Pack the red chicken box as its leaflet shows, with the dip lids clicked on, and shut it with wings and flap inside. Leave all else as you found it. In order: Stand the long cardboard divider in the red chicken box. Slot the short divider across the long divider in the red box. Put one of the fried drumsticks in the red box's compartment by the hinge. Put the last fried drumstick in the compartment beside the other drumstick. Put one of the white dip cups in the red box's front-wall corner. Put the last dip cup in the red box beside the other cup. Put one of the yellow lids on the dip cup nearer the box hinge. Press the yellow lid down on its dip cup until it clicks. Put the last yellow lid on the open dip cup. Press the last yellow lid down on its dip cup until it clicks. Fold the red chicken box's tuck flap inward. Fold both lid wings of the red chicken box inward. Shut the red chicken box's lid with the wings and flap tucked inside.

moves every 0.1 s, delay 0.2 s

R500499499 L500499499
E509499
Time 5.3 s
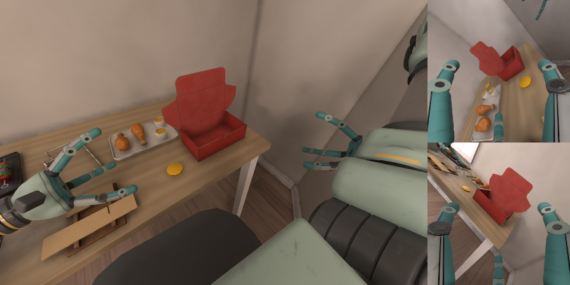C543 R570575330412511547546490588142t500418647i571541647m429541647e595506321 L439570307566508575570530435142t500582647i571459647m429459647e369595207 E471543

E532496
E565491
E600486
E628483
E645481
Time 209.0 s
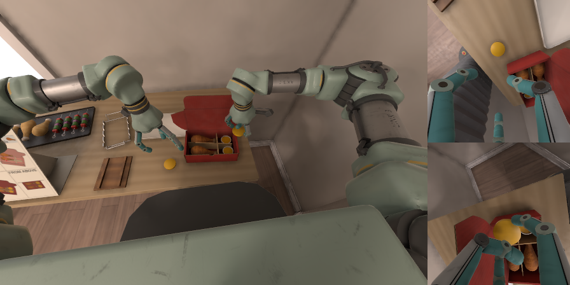C556 R527623354516597518434524429054t500529602i530517647m464522647e586557330 L453611325515599491490510599088t500525647i544475647m430459646e383551295 E492556

R491524503
R497519501
R500511500
hold
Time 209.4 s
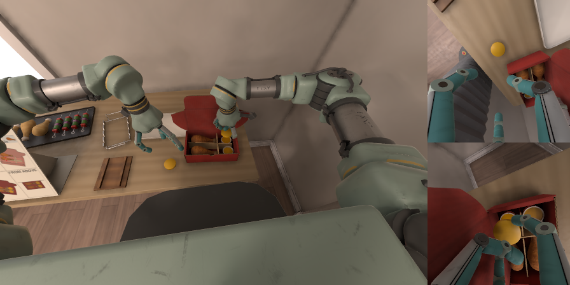C556 R517631357516597518434524429054t500529602i530517647m464522647e576563332 L453611325515599491490510599088t500525647i544475647m430459646e383551295 E492556

hold
hold
hold
hold
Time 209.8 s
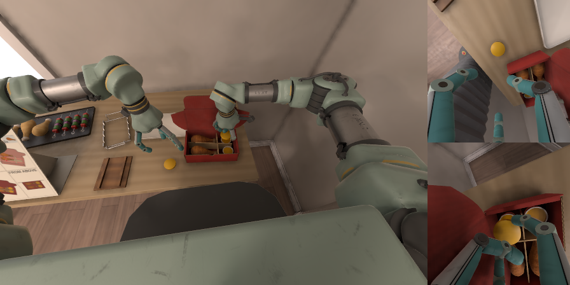C556 R517634358516597518434524429054t500529602i530517647m464522647e575565332 L453611325515599491490510599088t500525647i544475647m430459646e383551295 E492556

hold
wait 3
R501501499500497500500
R501504499500493501500
R501510499500490501500
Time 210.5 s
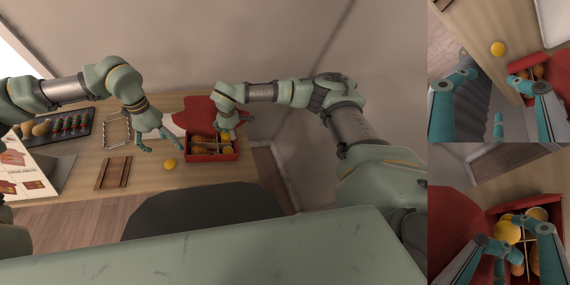C556 R517634358516597518434524429054t500529602i530517647m464522647e575565332 L453611325515599491490510599088t500525647i544475647m430459646e383551295 E492556

R501514499501489501500
R501516499501492500500
R501516499
R501513499
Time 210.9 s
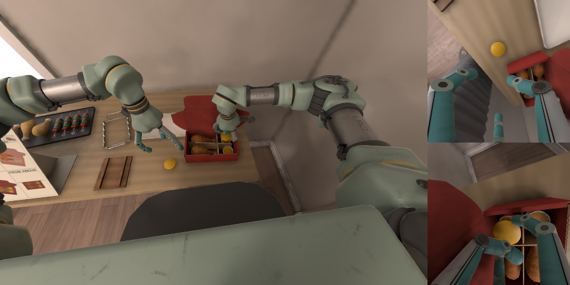C556 R517638358513597520441524423054t500529602i530517647m464522647e577567331 L453611325515599491490510599088t500525647i544475647m430459646e383551295 E492556

R500510499
hold
R501502499
hold
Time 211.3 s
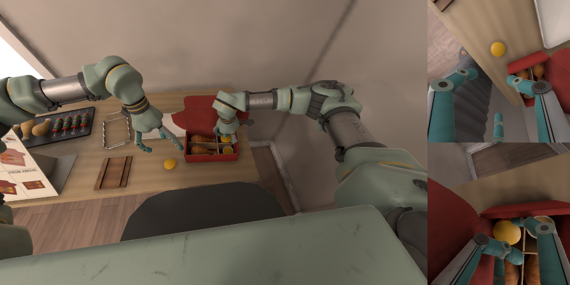C556 R517642358513597521443524421054t500529602i530517647m464522647e577569331 L453611325515599491490510599088t500525647i544475647m430459646e383551295 E492556

hold
R501499499
R502500500
R502501500
R502502499
R501502499m500498500
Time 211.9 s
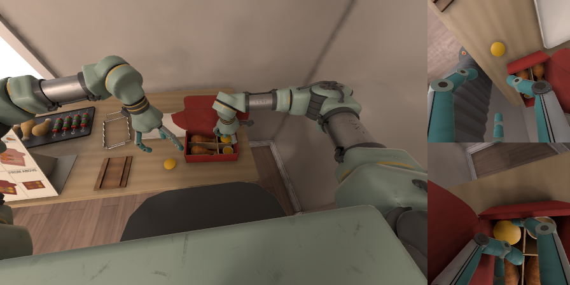C556 R517643358513597521443524421054t500529602i530517647m464522647e577570331 L453611325515599491490510599088t500525647i544475647m430459646e383551295 E492556

R501502499m500497499
Rt500500499
R501500499
Ri499499500m503500500
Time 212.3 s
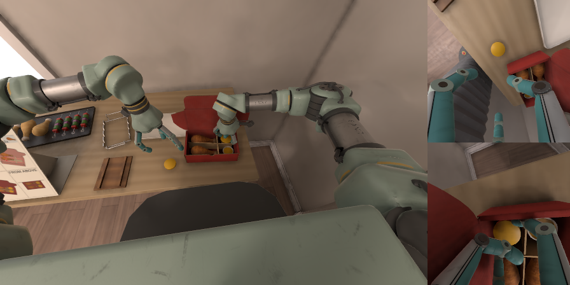C556 R517644358513597521443524421054t500528602i529517647m463520647e577571331 L453611325515599491490510599088t500525647i544475647m430459646e383551295 E492556

Rt500500501m504501500
hold
hold
Ri503502500m497501500
